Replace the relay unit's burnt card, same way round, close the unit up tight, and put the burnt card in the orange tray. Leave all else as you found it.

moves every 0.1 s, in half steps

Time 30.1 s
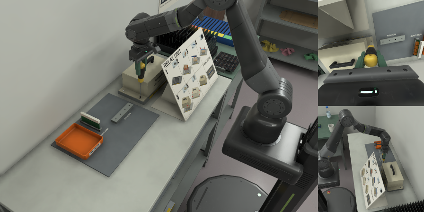C542 R491688512500600500440500420031e555577470

R499492498500554500500
R501494497500586500500
R501496497500602500500
R499498498502604499500
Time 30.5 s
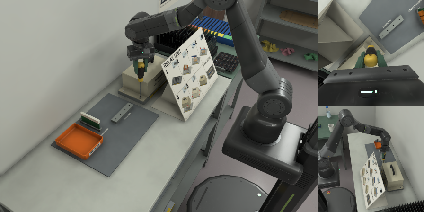C542 R491687511500600500404500471031e555577469

R499498498502604499500
R499498498500604500500
R500498500500606500500
R500498500500606500500
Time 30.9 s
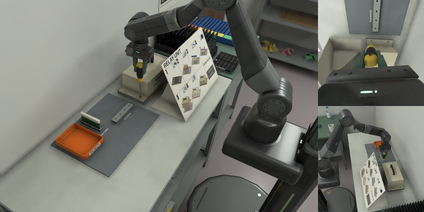C542 R490687511500600500412500547031e555577469

R500498500500606500500
R500498500500604500500
R501498502500604500500
R501498502502606499500
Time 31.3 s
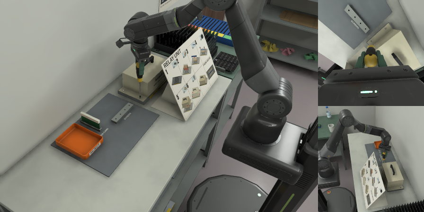C542 R490687512500600500471500596031e554577469

R501498502502606499500
R500498500500604500500
R503498501500604500500
R503498501500606500500
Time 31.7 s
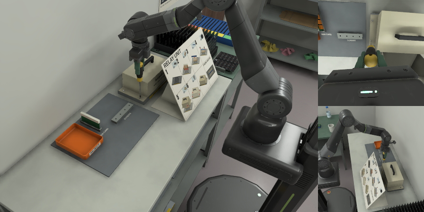C542 R490687512500600500547500588031e554577470

R503498501500606500500
R503498501500606500500
R505500502500606500500
R504500500500606500500
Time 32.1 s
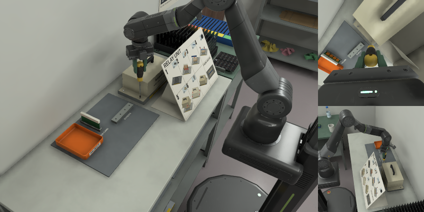C542 R490687513500600499596500529031e554577470

R504498500502604499500
R504496500502604499500
R504498499501606502500
R504498499501598502500
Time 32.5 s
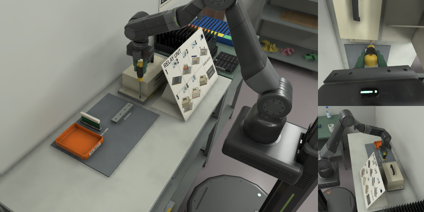C542 R490687512500600500588500453031e554577470

R502500499500562500500
R502504499
R502506499500504500500
R502504499
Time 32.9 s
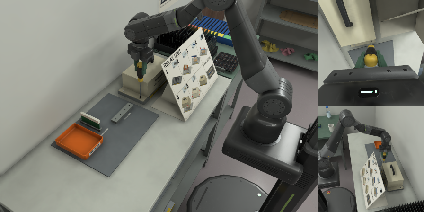C542 R490688513500600500578500438031e554577470

R502502499
hold
hold
R502502499500456500500
R500502500500410500500
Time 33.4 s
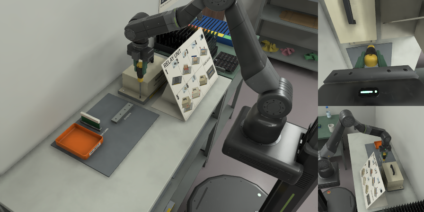C542 R490688513500600500590500456031e554577470

R499502498498392501500
R499502498498392501500
R499502498498392501500
R501502497500392500500
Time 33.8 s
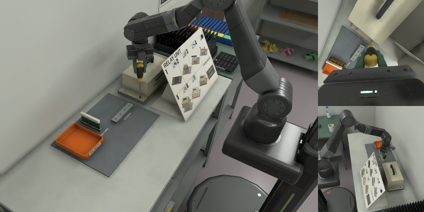C542 R490688513500600500594500533031e554578470

R500502496500392500500
R500502496498392501500
R501502497498390501500
R503502497498390501500
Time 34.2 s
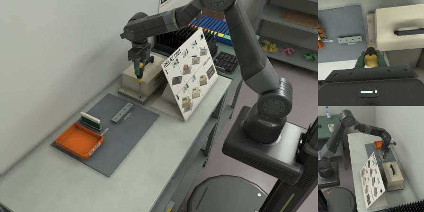C542 R490688512500600500542500591031e554578470

R502502495500392500500
R502502495500392500500
R503502497498390501500
R504502499498390501500
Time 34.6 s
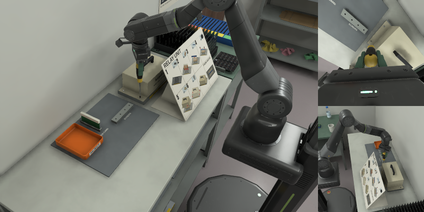C542 R490688512500600500464500593031e554577470

R503502497498392501500
R503502497500392500500
R506502498500392500500
R506502498498392501500
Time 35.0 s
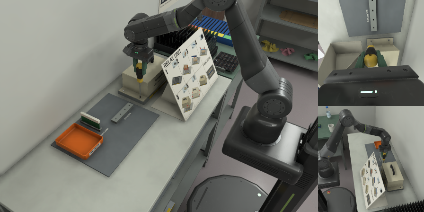C542 R490688511500600500409500540031e554577469

R504502500498390501500
R504502499500390500500
R504502500500392500500
R504502500498392501500
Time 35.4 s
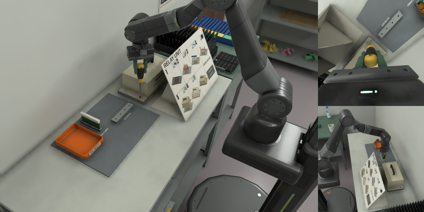C542 R490688511500600500404500472031e554577469

R504502500498392501500
R504502500501400502500
R504496499501442502500
R502492499500496500500
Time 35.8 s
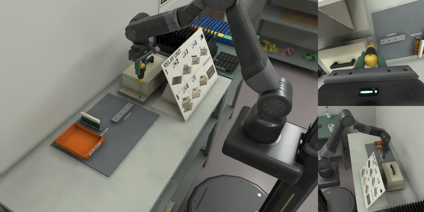C542 R491687512500600500439500420031e555577470

R501490497500548500500
R501494497500586500500
R501498497500602500500
R499500498500604500500
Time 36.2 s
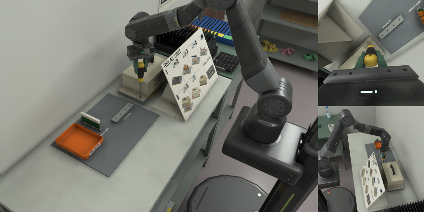C542 R491687511500600500404500471031e555577469

R499498498500604500500
R499498498502606499500
R500498500502606499500
R500498500500604500500
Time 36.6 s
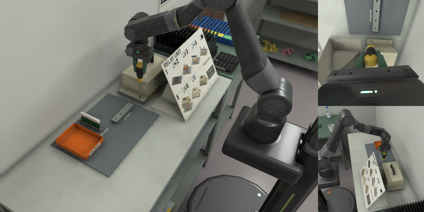C542 R490687511500600500412500547031e555577469

R500498500500604500500
R500498500500606500500
R500498500500606500500
R501498502500606500500
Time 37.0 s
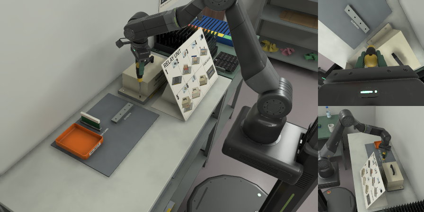C542 R490687511500600500471500596031e554577469

R501498502500606500500
R501498502500604500500
R503498501500604500500
R503498501500606500500
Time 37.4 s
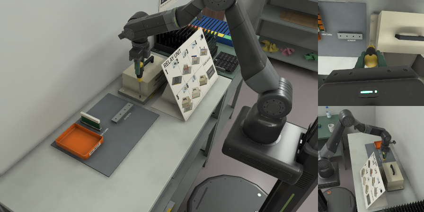C542 R490687512500600500547500588031e554577470

R503498501500606500500
R503498503500606500500
R505498502502606499500
R504498500502604499500
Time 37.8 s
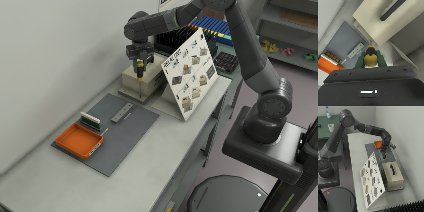C542 R490687513500600500596500529031e554577470

R504498499500604500500
R504498499500606500500
R504498500500606500500
R504498499500598500500
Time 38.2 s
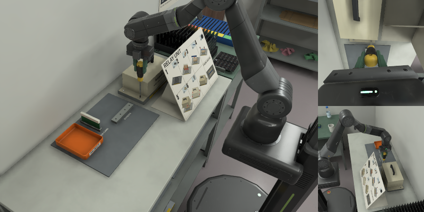C542 R490687513500600500588500453031e554577470

R502500499500562500500
R502504499
R502506499
R502506499500500500500
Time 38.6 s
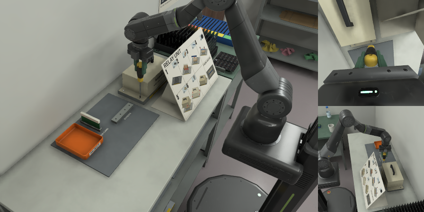C542 R490688513500600500579500438031e554577470

hold
hold
R502502499498456501500
R501502497499412503500
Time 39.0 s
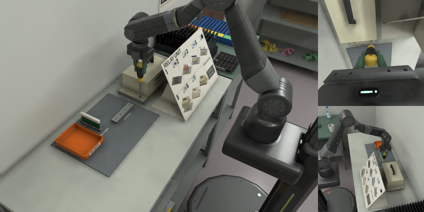C542 R490688513500600500590500456031e554578470

R499502498499394503500
R499502498500392500500
R499502498498390501500
R499502498498390501500
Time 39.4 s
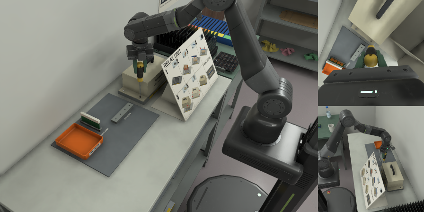C542 R490688513500600500594500533031e554578470

R500502496498392501500
R500502496500392500500
R500502496498392501500
R501502497498390501500
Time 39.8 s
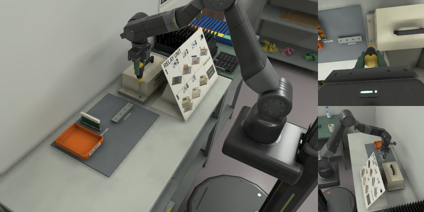C542 R489688512500600500542500591031e554578470

R503502497498390501500
R502502495498392501500
R502502495500392500500
R503502497500392500500
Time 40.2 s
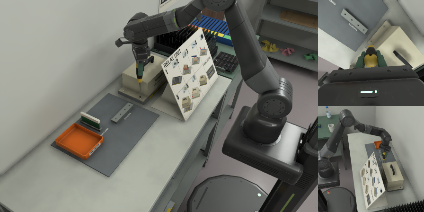C542 R490688512500600500474500597031e554578469

R505502496498392501500
R506502498498390501500
R506502498498390501500
R504502499498392501500
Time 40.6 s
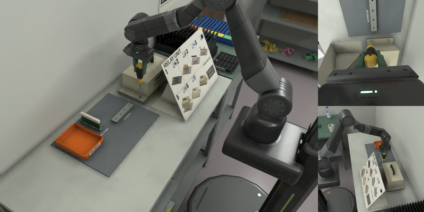C542 R490688511500600500408500540031e554577469

R504502499500392500500
R504502499500392500500
R504502500498390501500
R504502500498390501500
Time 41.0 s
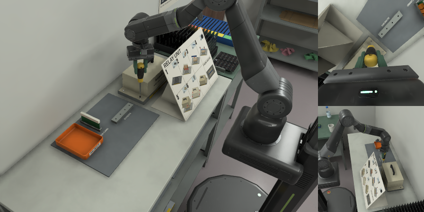C542 R491688512500600500407500462031e554577469

R504502500498392501500
R504502500500400500500
R504496499500444500500
R502492499500496500500
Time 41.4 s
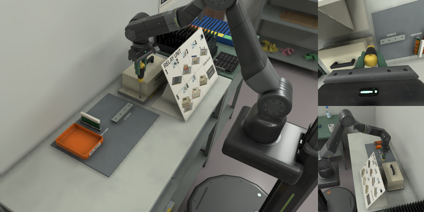C542 R491687512500600500439500421031e555577469

R501490497500548500500
R501494497500586500500
R501498497500602500500
R499498498500604500500
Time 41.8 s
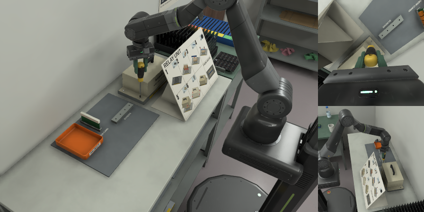C542 R491687511500600500404500471031e555577469

R499498498502604499500
R499498498502606499500
R500498500500606500500
R500498500500604500500
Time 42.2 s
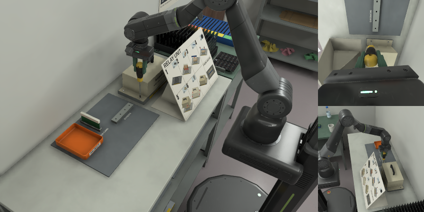C542 R490687511500600500412500547031e555577469

R500498500500604500500
R500498500502606499500
R501498502502606499500
R501498502500606500500
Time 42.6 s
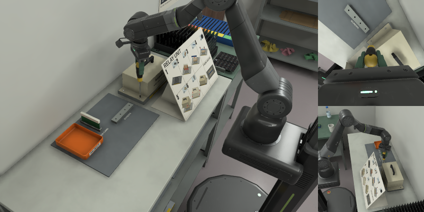C542 R490687512500600500471500596031e554577469

R501498502500606500500
R503498501500604500500
R503498501500604500500
R503498501500606500500
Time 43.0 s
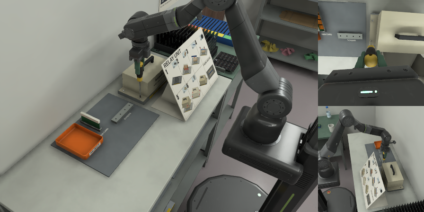C542 R490686512500600500547500588031e554577470

R503498501500606500500
R503500501502604499500
R504498500502604499500
R504498500500606500500
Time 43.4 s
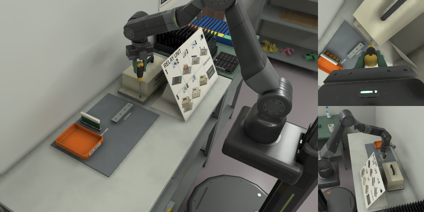C542 R490687512501600500596500529031e554577470

R504498500501606502500
R504498500500606500500
R504498499500606500500
R502498499500598500500
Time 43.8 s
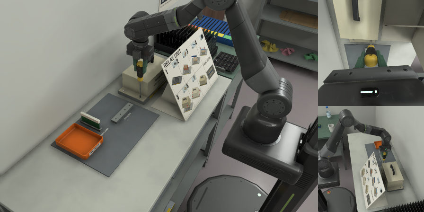C542 R490687512500600500588500453031e554577470

R504500499500560500500
R502504499500522500500
R502506499
R502506499500500500500
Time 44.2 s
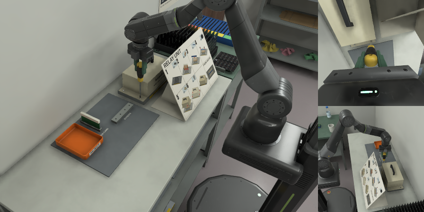C542 R490688513500600500578500438031e554577470

hold
hold
R502502499500456500500
R499502498500412500500
R499502498500394500500
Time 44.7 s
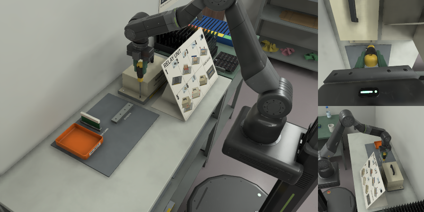C542 R490688513500600500594500465031e554577470

R499502498498392501500
R499502498498390501500
R499502498498390501500
R501502497498390501500
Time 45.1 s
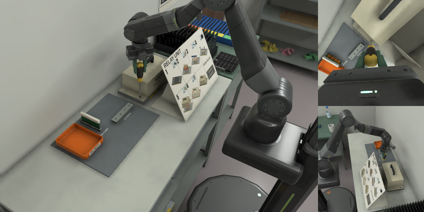C542 R490688512500600500594500533031e554578470

R501502497498392501500
R500502496500392500500
R500502496500392500500
R502502495498390501500
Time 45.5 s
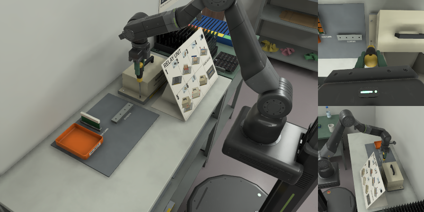C542 R489687512500600501533499594031e554578470

R503502497498390501500
R503502497498392501500
R503502497500392500500
R503502497500392500500
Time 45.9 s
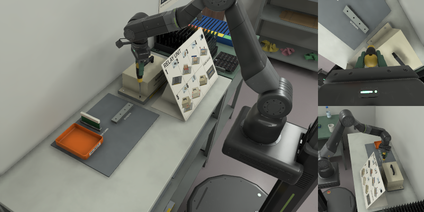C542 R490687512500600500456500590031e554577469

R506502498498390501500
R506502498498390501500
R506502498500392500500
R504502499500392500500
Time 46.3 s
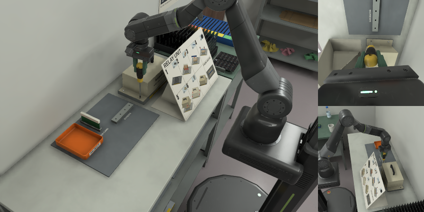C542 R490687511500600500405500531031e554577469

R504502500500392500500
R504502500498392501500
R504502500498390501500
R504502500500390500500
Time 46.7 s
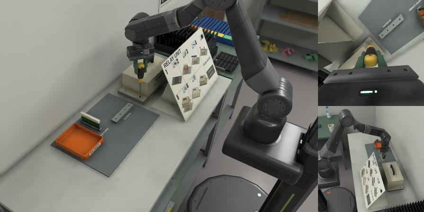C542 R491687512500600500412500453031e554577470

R504502500500400500500
R503496501500444500500
R502492499500496500500
R501490497500548500500
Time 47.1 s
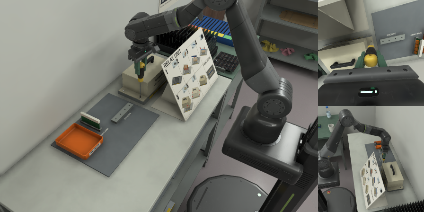C542 R491687512500600500437500422031e555577469

R501494497500586500500
R501498497500602500500
R501498497502604499500
R499498498502604499500
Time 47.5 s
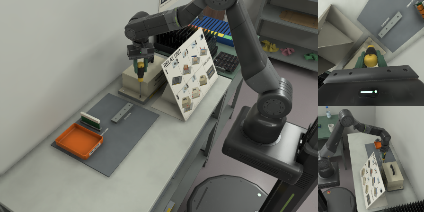C542 R491686511500600500404500471031e555576469

R499498498500606500500
R500498500500606500500
R500498500500606500500
R500498500500604500500
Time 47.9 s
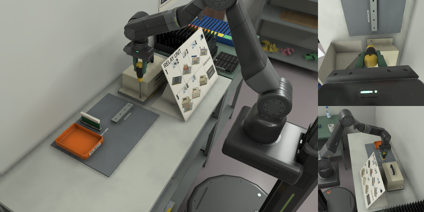C542 R490686511500600500417500556031e555577469

R500498500502604499500
R501498502502606499500
R501498502500606500500
R501498502500606500500
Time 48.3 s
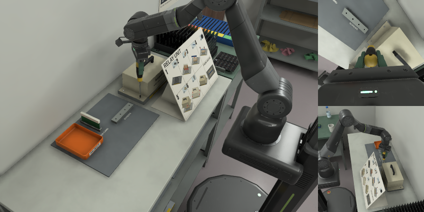C542 R490686512500600500480500598031e554577469

R501498502500606500500
R503498501500604500500
R503498501500604500500
R503498501500606500500
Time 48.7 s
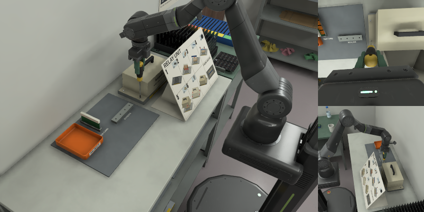C542 R490686512500600500555500583031e554577470

R503500501502606499500
R504500500502606499500
R504498500500604500500
R504496500501604502500
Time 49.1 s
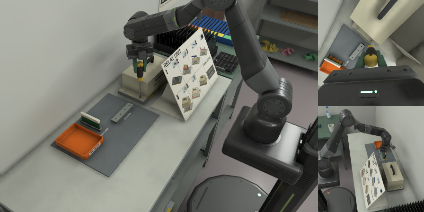C542 R490687512500600500598500520031e554577470

R504498500500606500500
R504498499500606500500
R504498499500598500500
R504500499502562499500
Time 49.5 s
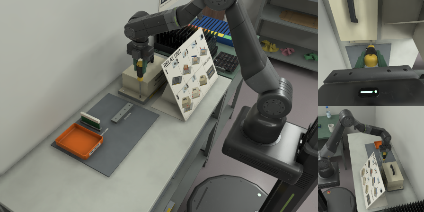C542 R490687512500600499584500446031e555577470

R502504499
R502506499
R502504499
R502502499
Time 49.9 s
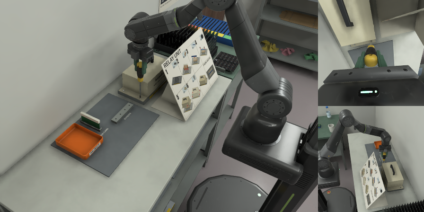C542 R490687512500600500579500438031e554577470

hold
hold
R502502499498456501500
R500502500498412501500
R499502498498394501500
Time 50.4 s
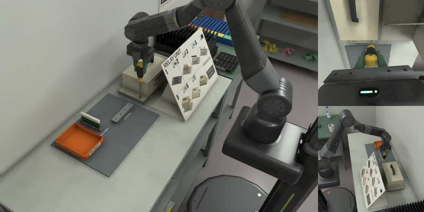C542 R490687513500600500590500456031e554577470

R499502498500392500500
R501502497500392500500
R501502497498392501500
R501502497498392501500
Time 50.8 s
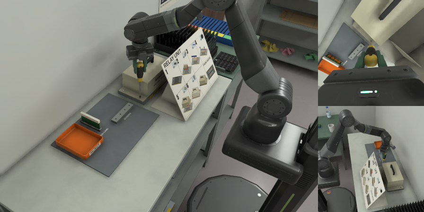C542 R490687512500600500591500542031e554577470

R500502496498392501500
R500502496500390500500
R500502496500390500500
R501502497498392501500
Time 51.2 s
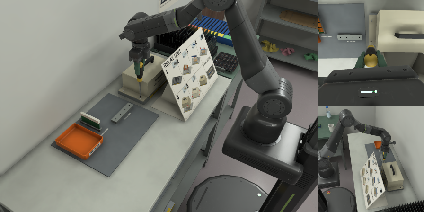C542 R490687512500600501533499594031e554577470

R503502497498392501500
R503502497500392500500
R502502495500392500500
R503502497500390500500
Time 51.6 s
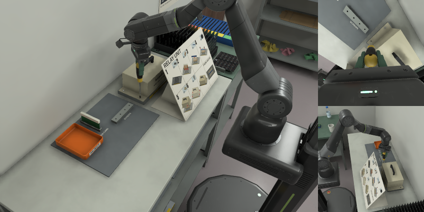C542 R490687511500600501456500590031e554577469

R506502498498390501500
R506502498498392501500
R504502499500392500500
R504502499500392500500
